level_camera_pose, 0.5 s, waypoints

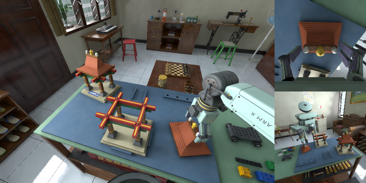R 250 457 277, 0 100 0, 9 0 -100, 110. Base. Camera 567, 0 66 75, 100 0 0
R562614319500600500509500400110 B500500500

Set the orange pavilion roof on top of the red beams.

R562615319500600501510501400070
